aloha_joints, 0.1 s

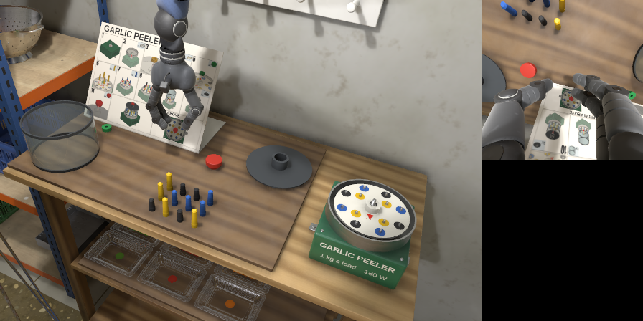R joints 85 16 -110 104 -70 -10 53, 643 40 150, 0 0 -100, -56 83 0, 35, tips 0 -29 177, 15 28 178, -15 28 178. Torso joints 913. Camera 114 -702 752, 57 53 -63, 72 -69 7
[1.487, 0.281, -1.924, 1.812, -1.225, -0.176, 0.918, 0.23, 0.000, -0.029, 0.177, 0.015, 0.028, 0.178, -0.015, 0.028, 0.178, 0.913]

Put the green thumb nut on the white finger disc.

[1.476, 0.189, -1.924, 1.779, -1.227, -0.175, 0.961, 0.23, 0.000, -0.029, 0.177, 0.015, 0.028, 0.178, -0.015, 0.028, 0.178, 0.914]
